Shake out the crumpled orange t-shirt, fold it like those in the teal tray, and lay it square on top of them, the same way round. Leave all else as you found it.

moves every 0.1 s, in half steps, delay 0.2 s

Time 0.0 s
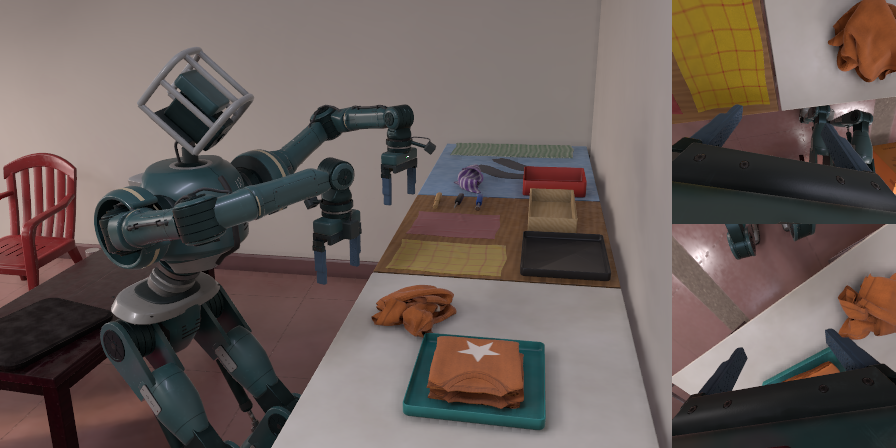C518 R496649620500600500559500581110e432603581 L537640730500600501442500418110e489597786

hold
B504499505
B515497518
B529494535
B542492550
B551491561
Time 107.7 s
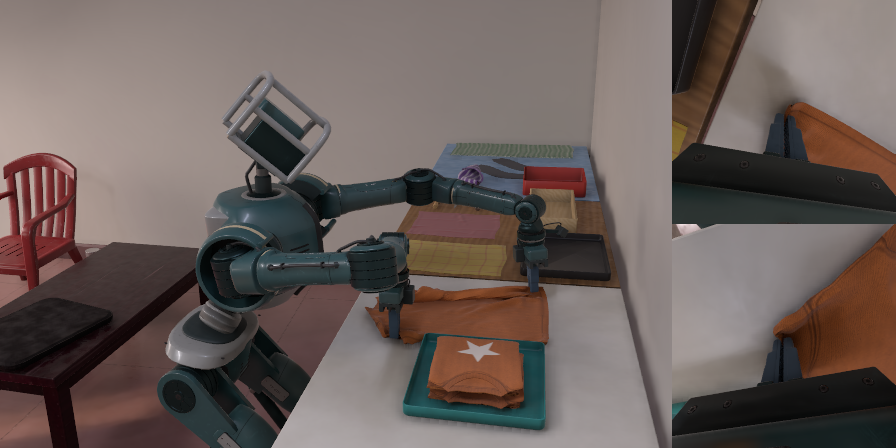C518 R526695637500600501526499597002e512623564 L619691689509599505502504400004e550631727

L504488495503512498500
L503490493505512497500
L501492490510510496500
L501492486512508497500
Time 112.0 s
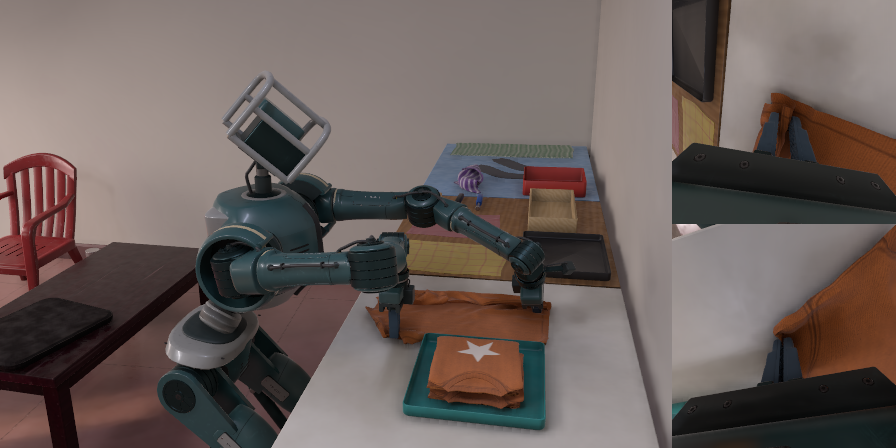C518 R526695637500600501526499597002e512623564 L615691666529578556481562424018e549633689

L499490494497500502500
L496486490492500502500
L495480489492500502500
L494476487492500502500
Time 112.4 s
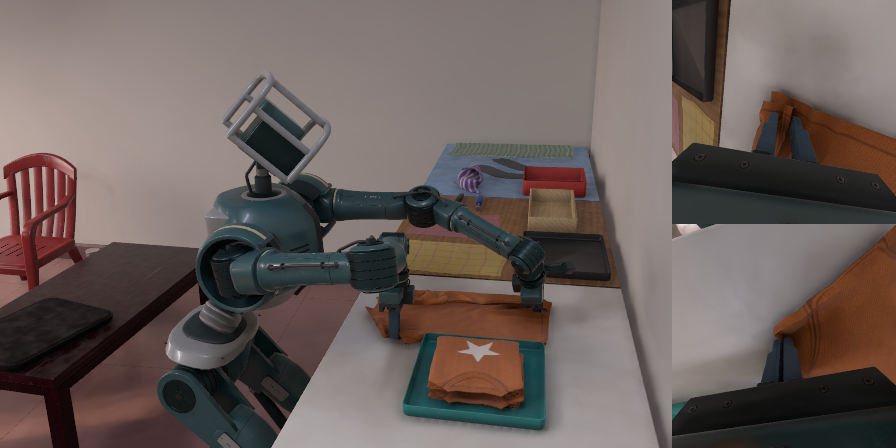C518 R526695637500600501526499597002e512623564 L615690665528579554480560423019e549632689

L495472484492500502500
L494470487489500502500
L494472490489500502500
L494476494490500504516
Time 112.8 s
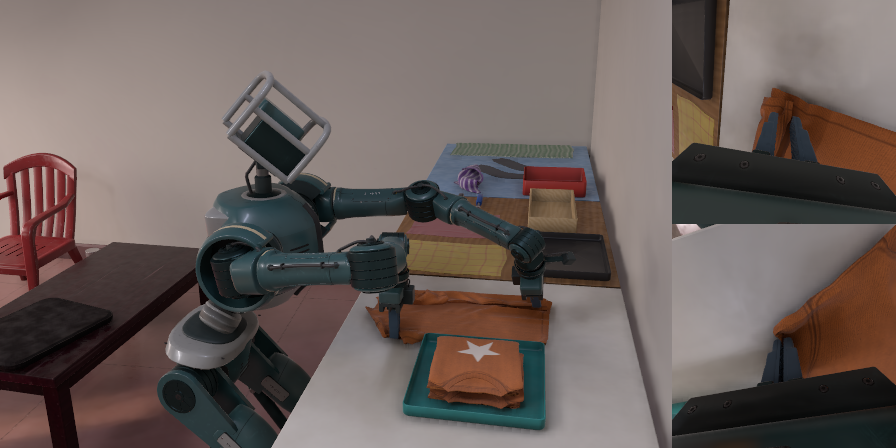C518 R526695637500600501526499597002e512623564 L613683661527583548479554419019e549628691

L496478498489500505500e501478516
L496480505484500505500
L496478512483500506500
L493480516483500506500
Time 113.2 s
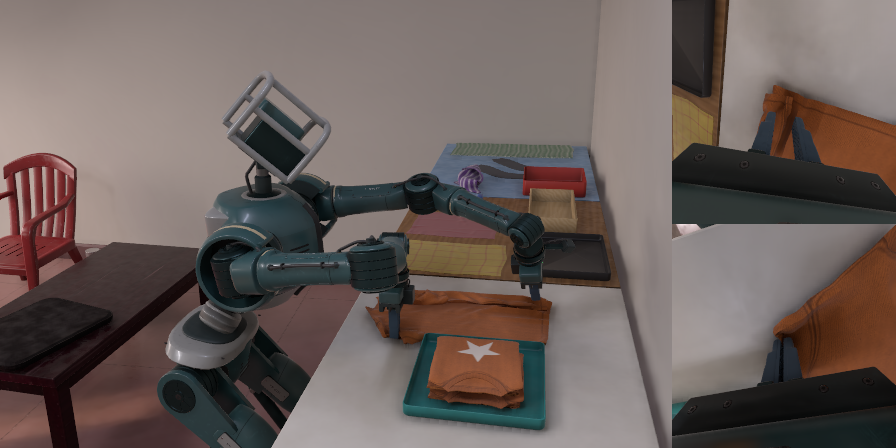C518 R526695637500600501526499597002e512623564 L612679661525588541477546414035e549624695

L492480521484500505500
L491480527485498507500
L491482531484498508500
L491482539483500506500
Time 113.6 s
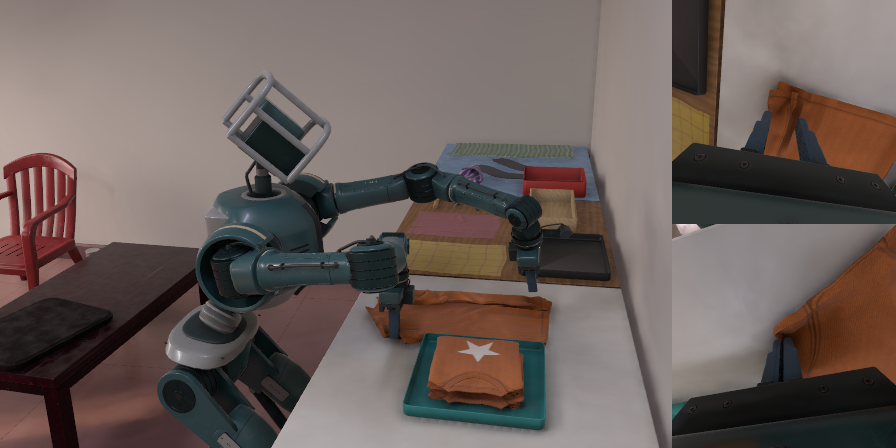C518 R526695637500600501526499597002e512623564 L611675665521593531476536410035e550620706

L490482544483500506500
L489482547483500506500
L489484551484500508500
L487484555485500507500e485494568
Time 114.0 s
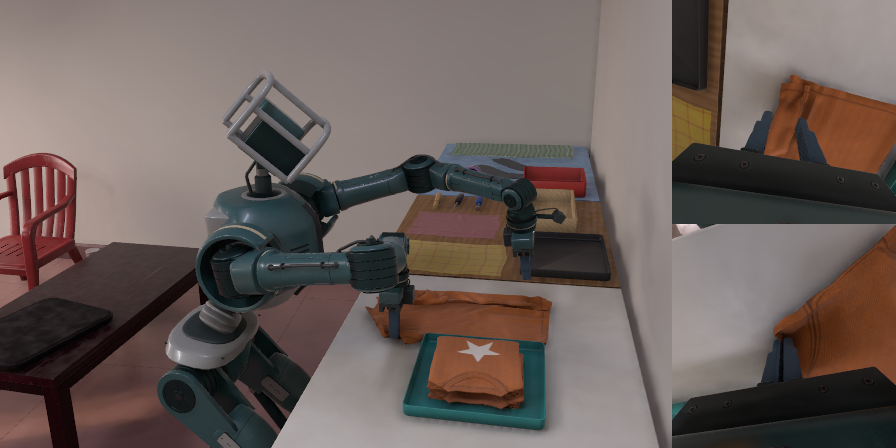C518 R526695637500600501526499597002e512623564 L608671673517597519475523406035e549619722

L486484561484500505500e481494573
L488484564483498506500e477500573
L486486569484498508500
L487486567485500507500
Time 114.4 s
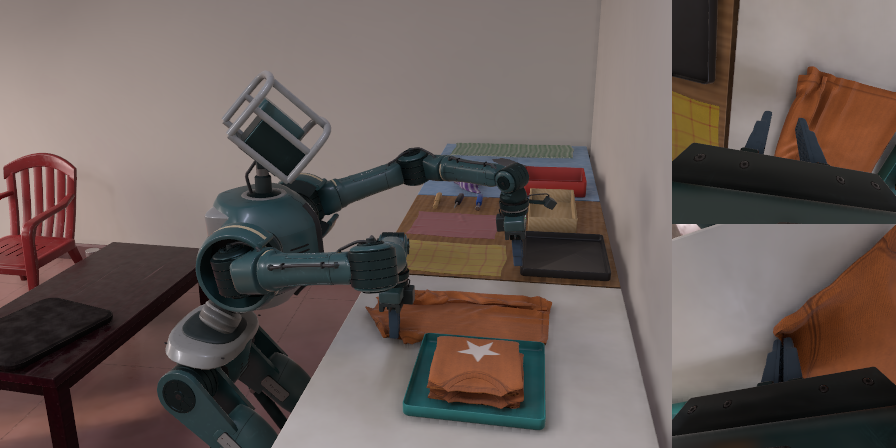C518 R526695637500600501526499597002e512623564 L606667686512599507474510404035e545618737

L493492542490500504500
L498498515
hold
hold
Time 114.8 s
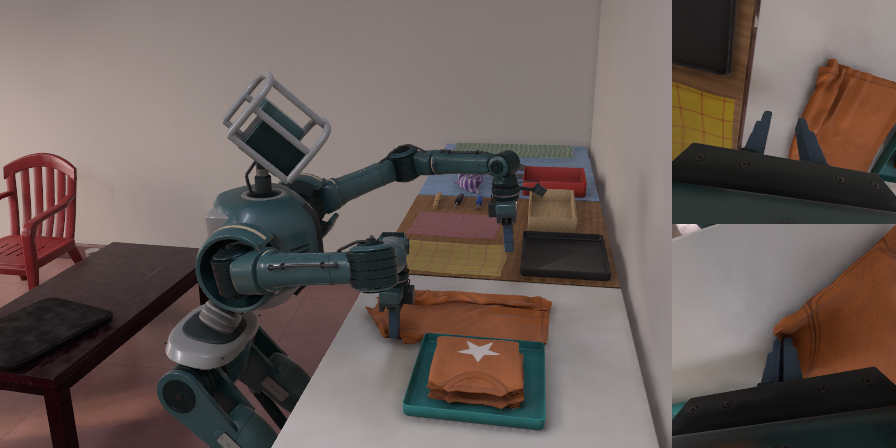C518 R526695637500600500526499597002e512623564 L603665697509600498475500403035e541620746

L504502469502500499497
L510502440501500497500
L511504427500500496500
L509504431499500494500
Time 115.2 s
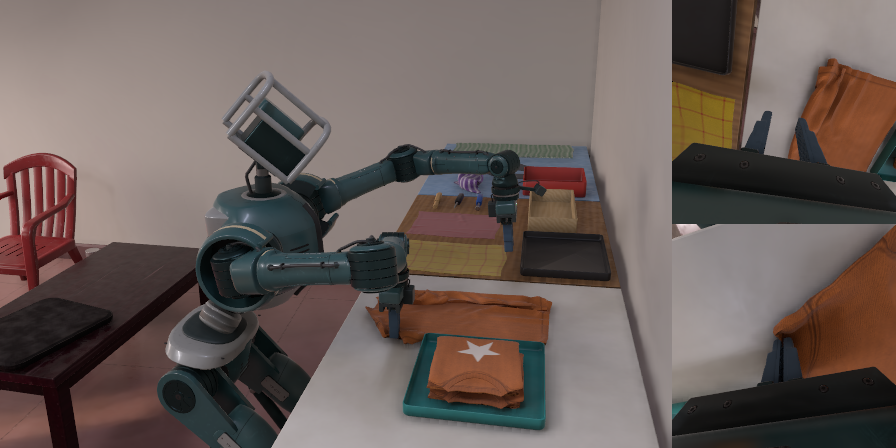C518 R526695637500600501526499597002e512623564 L604665690510600498474501403032e543619742

L507506432e514492454
L507506432498500497500
L507506435498500497500
L504508439499500494500
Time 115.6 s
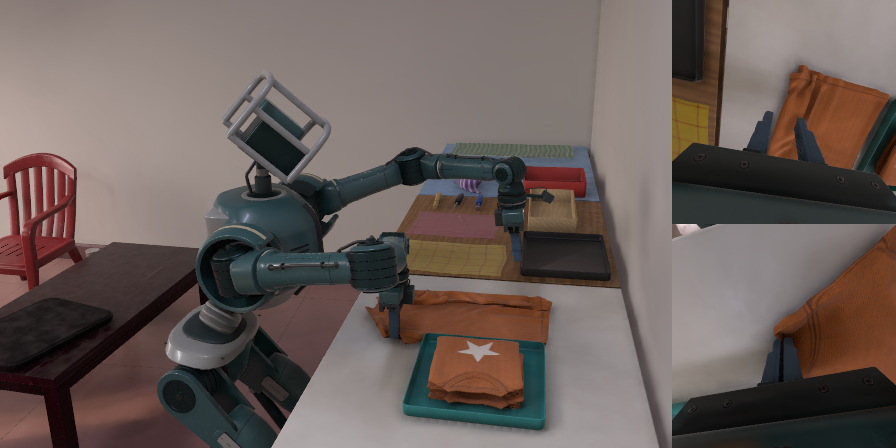C518 R526695637500600501526499597002e512623564 L606666676513599497475501403032e547618731

L504508439
L504508441498500497500
L501510441498500497500
L500510443499500494500
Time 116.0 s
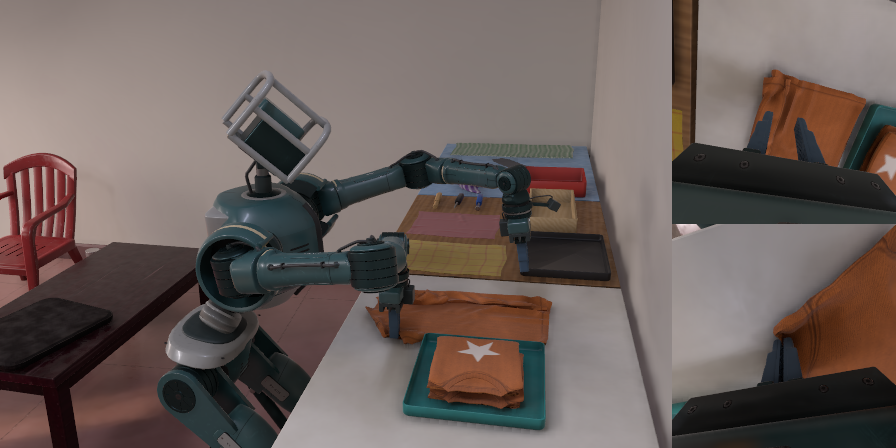C518 R526695637500600501526499597002e512623564 L607668662516599497475501403032e549619722

L500510443
L500510446498500497500e501498460
L498512447498500497500
L496512451
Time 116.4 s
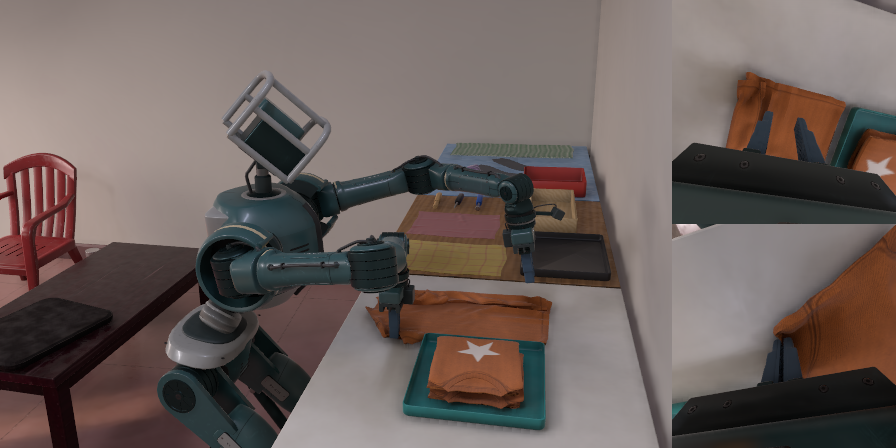C518 R526695637500600501526499597002e512623564 L607670650519598496475500403032e550620712

L496516451
L496516451
L497518453
L495520454
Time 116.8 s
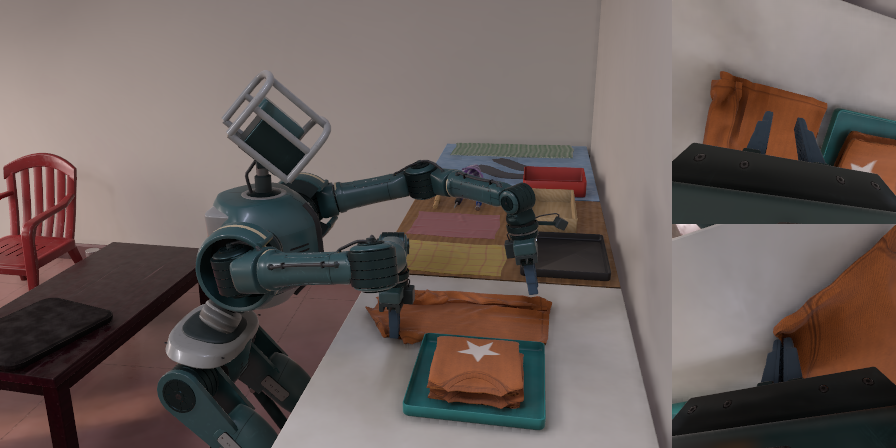C518 R526695637500600501526499597002e512623564 L606673641520598495475500403032e550622703

L494522457499500498500
L495522458
L494522459
L493522462
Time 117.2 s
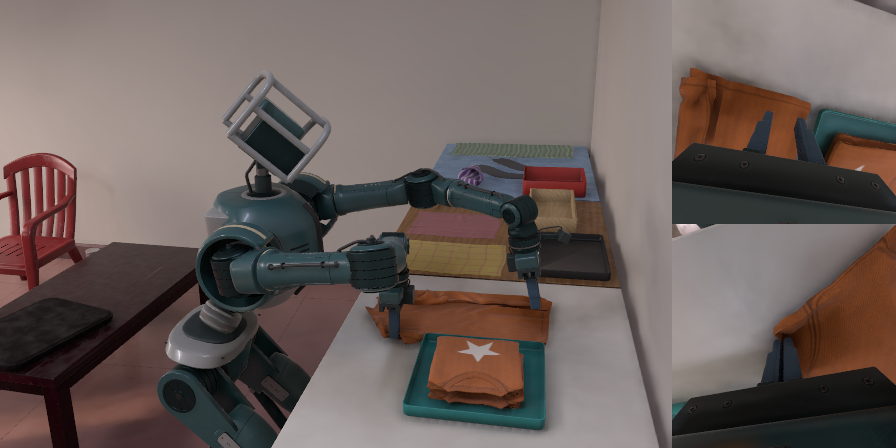C518 R526695637500600501526499597002e512623564 L605677630521598495475500403032e549625694

L495512477
hold
L500502500
hold
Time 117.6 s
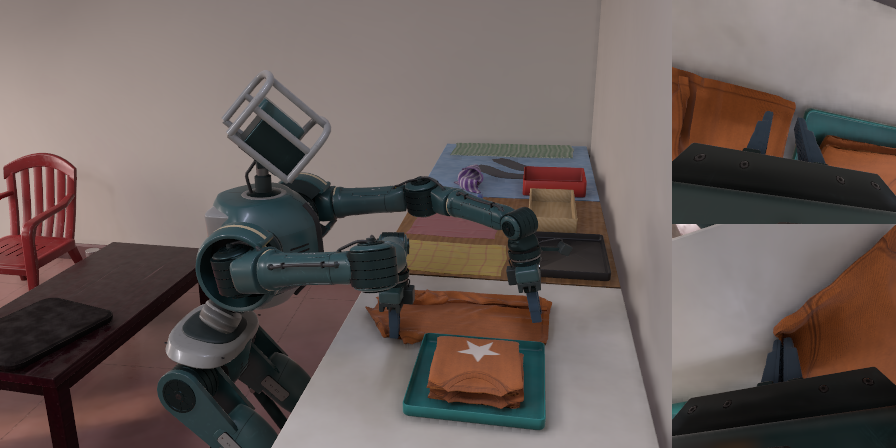C518 R526695637500600501526499597002e512623564 L604680625521598495475500403032e548627689

hold
hold
L503512498
L505526497
L505532497501500502500
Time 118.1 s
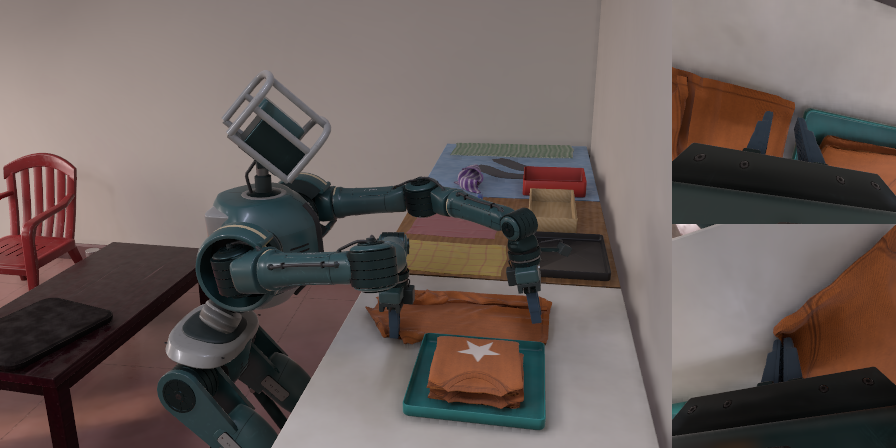C518 R526695637500600501526499597002e512623564 L604681625521598495475500403032e548628689

L505528497
L503524498501498502500
L502522499501500502500
L502518499501500502500
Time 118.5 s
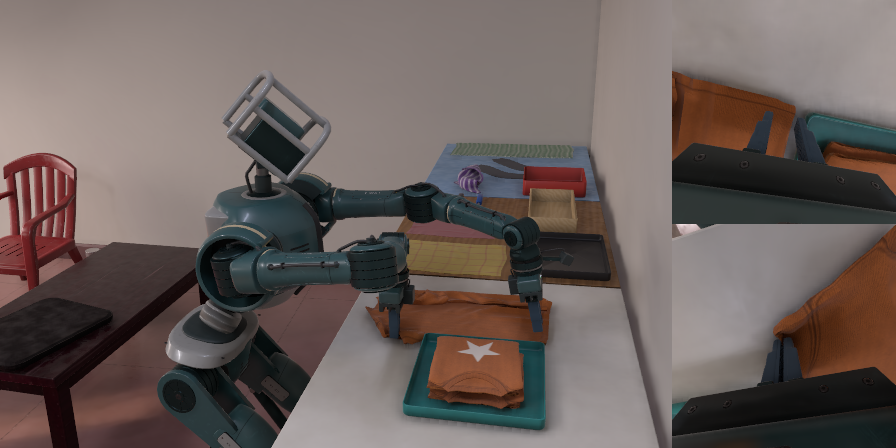C518 R526695637500600501526499597002e512623564 L605687624520598495475500403032e548631686

L500518500
L500516500e499500498
L500514500
L502510499
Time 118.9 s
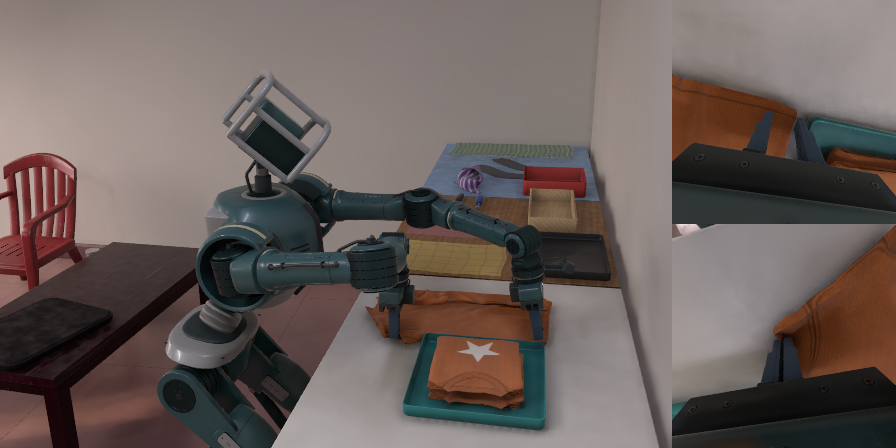C518 R526695637500600501526499597002e512623564 L605691624519598496475501403032e547633685

L500510500
L500506500
hold
hold
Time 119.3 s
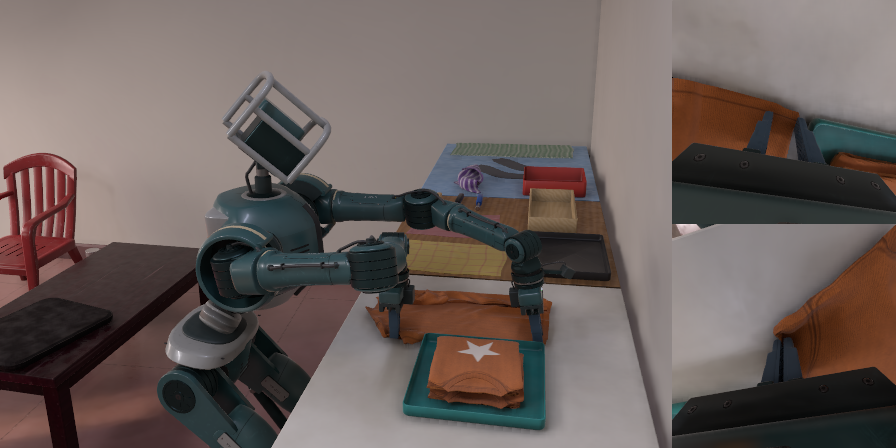C518 R526695637500600501526499597002e512623564 L605693624519598496475501403032e547633685

L500502500
L503504501
L503506501
L502506499
L500506500
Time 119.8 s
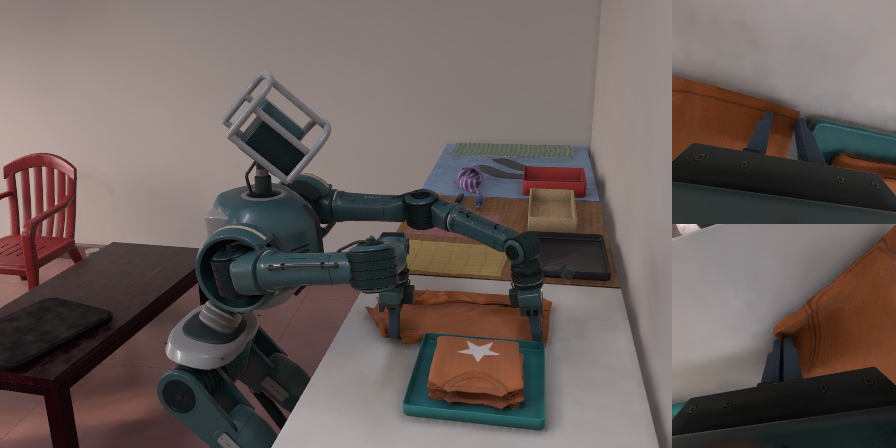C518 R526695637500600501526499597002e512623564 L605694624519598496475501403032e547634685

L502506499
L502506499
hold
L500508500
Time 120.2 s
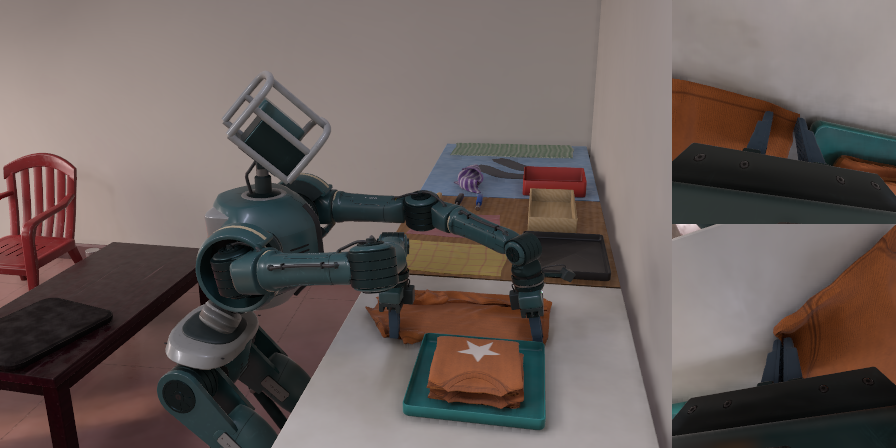C518 R526695637501600501526499597002e512623564 L605694624519598496475501403032e547634684

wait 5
L500506500500500500495
L501506502
L501508502498500501492
L501508502
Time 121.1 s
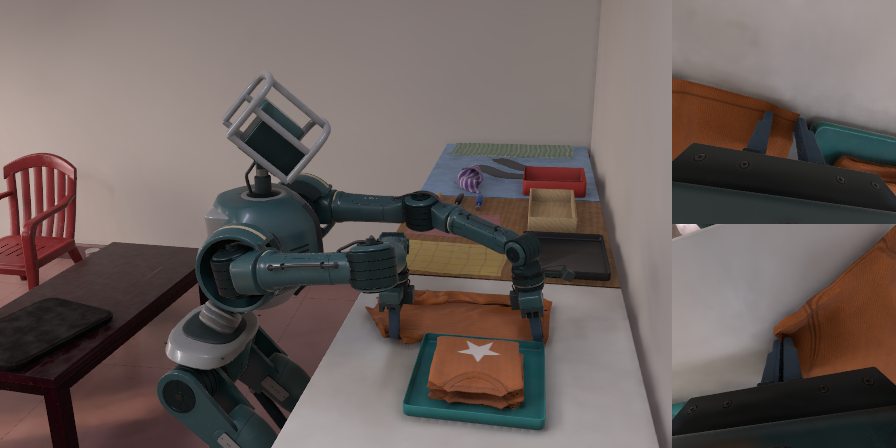C518 R526695637501600501526499597002e512623564 L605694624520598496475501403027e547634685

L499506503498500501496
L500506504
L502508503500500500496
L502508503
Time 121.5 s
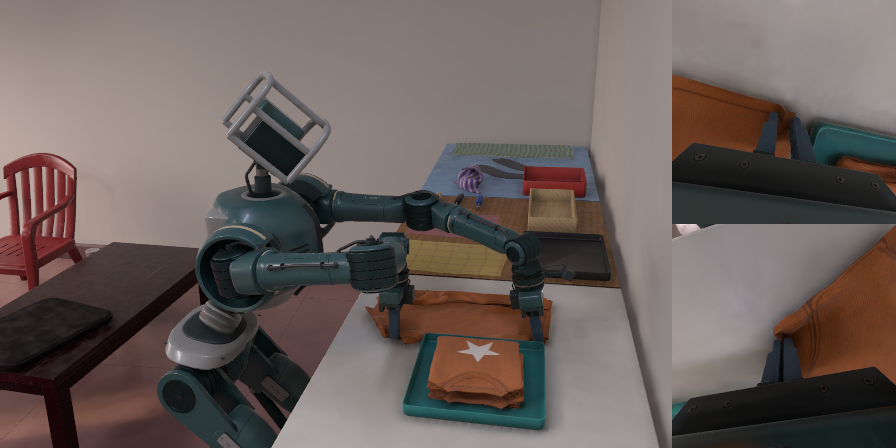C518 R526695637501600501526499597002e512623564 L605694625519598495475500403017e548634686

L500506504501500502496
L501508506
L502508503500500500497
L500506504
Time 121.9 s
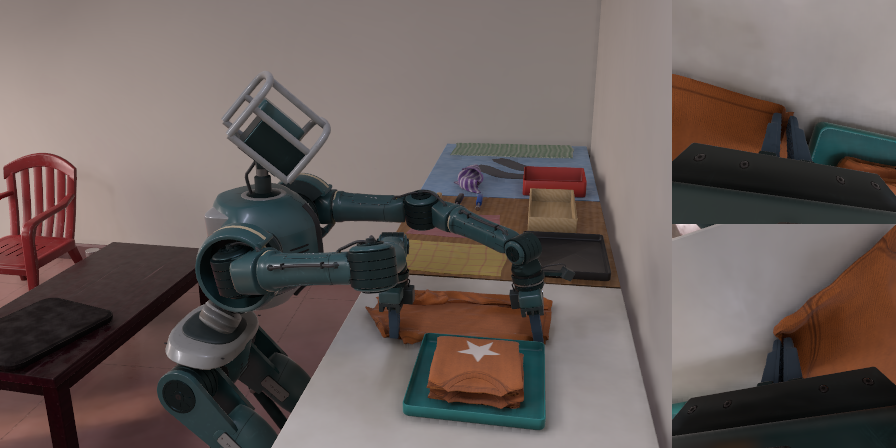C518 R526695637501600501526499597002e512623564 L606694626519598496475501403009e548634686

L500508504
hold
L503508505
R500504500498500501500
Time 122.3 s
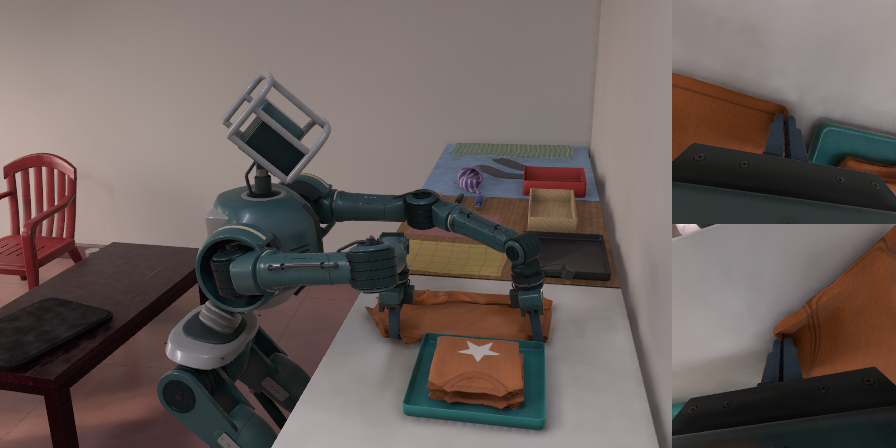C518 R526695637501600501526499597002e512623564 L606694626520598496475501403005e548634687

hold
L499506503
hold
L501508502
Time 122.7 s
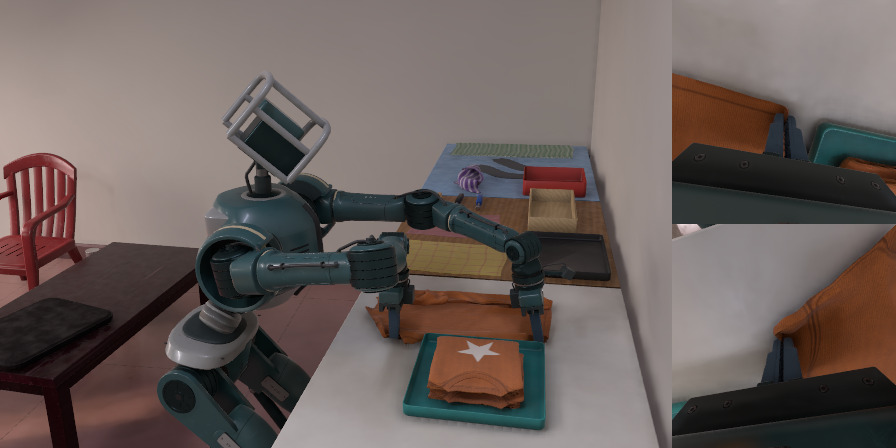C518 R526695637500600500526500597002e512623565 L606694626520598496475501403005e548634688

hold
hold
R499492503 L501500502497500502500
R500480504 L502492503492500502500
R501470506 L501486506490500504500
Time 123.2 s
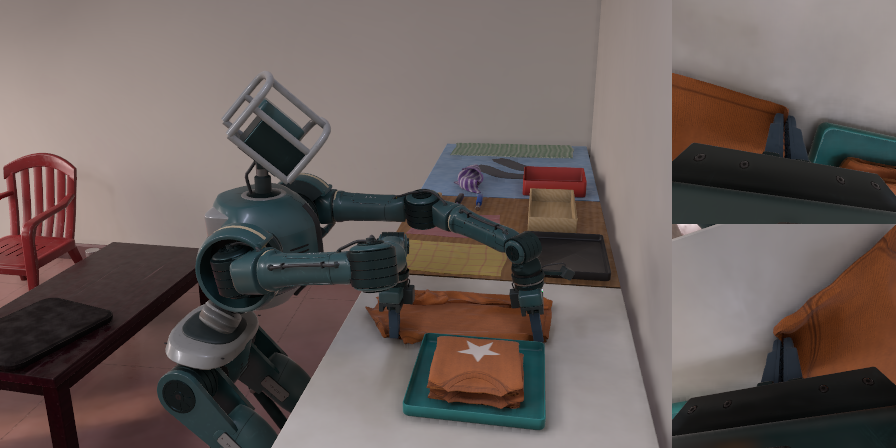C518 R526694637500600500526500597002e512623565 L606694627519598495475500403005e548634688

R502468511 L501480506492500502500
R503470512 L502480508492500502500
R505472516 L502482508492502502500
R504474518 L503484512492500502500
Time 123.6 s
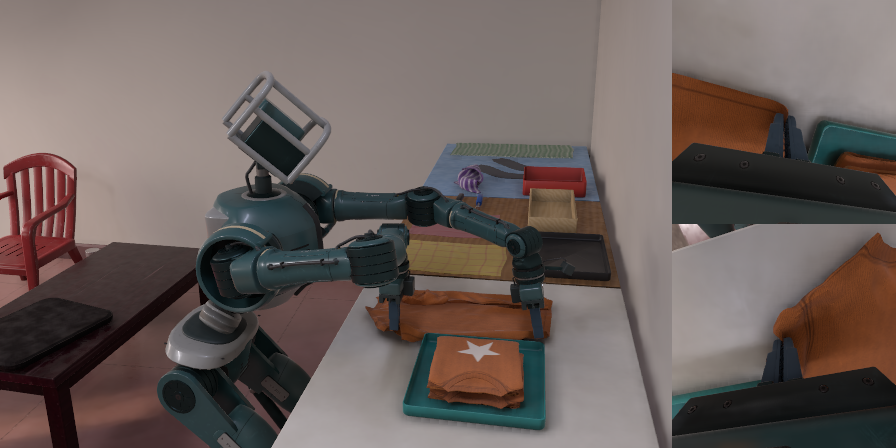C518 R526689639500600500526500597002e512619566 L606691628517598489475494403004e550633693

R504474521 L503484512489500502500
R506476525 L504486514489500502500
R509478525 L504488514492500502500
R508482528 L505488516492500502500
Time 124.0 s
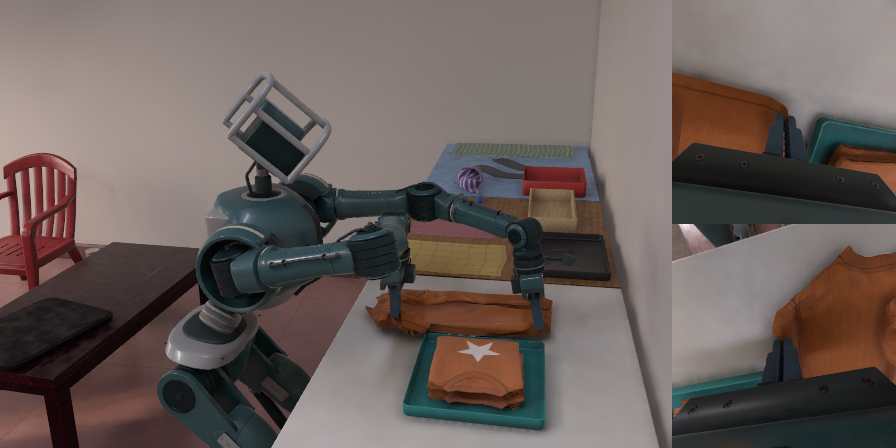C518 R527682643500600500526500597002e513617570 L607687631515597482475486404004e551632699

R508484528 L506488517492500502500
R507486531 L504490518490500504500
R508488532 L504494518490500504500
R508492532 L505496520492500502500
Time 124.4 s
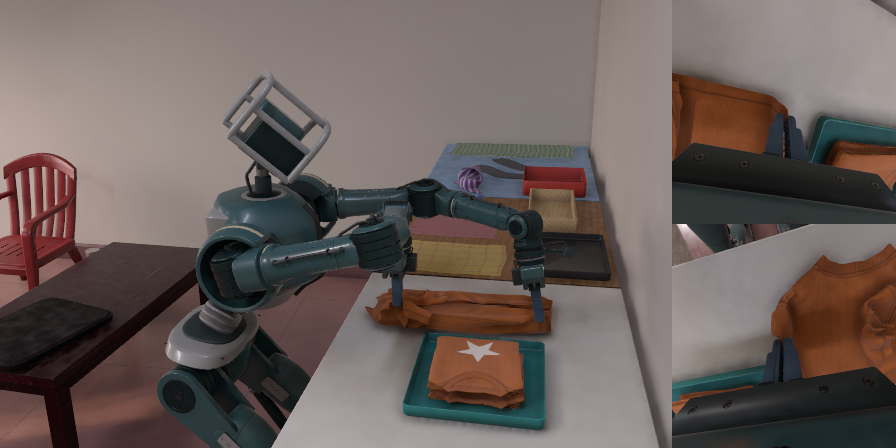C518 R529679649500600500526500597002e515615576 L608685634514596477475481405004e551632705

R508496532 L504496518492500502500
R508500532 L504498518491500501500
R510502531 L505500520491500501500
R509504530e506498529 L507502519492500502500
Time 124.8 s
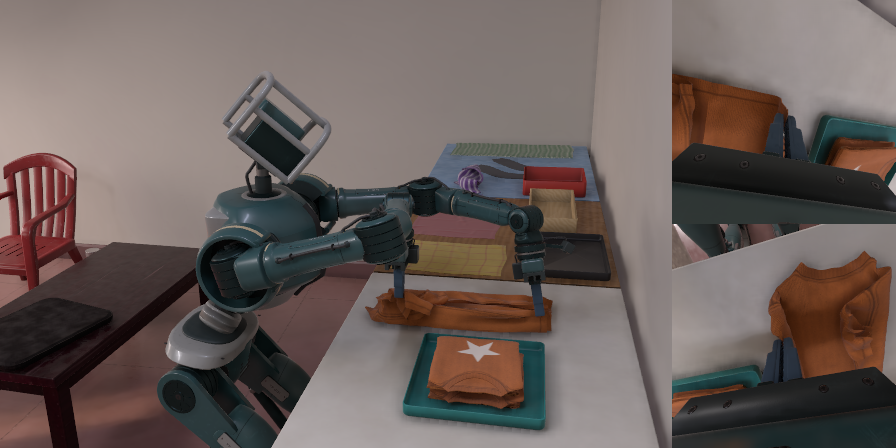C518 R531677656500600500526500597002e517615583 L609684638512595471476474406004e552633711

R506508529e505500527 L506502517492500502500
R508512528e506504525 L505504516492500502500e498504520
R508514528 L503508517490500504500e499502522
R506516525 L504508514489500502500e501506521
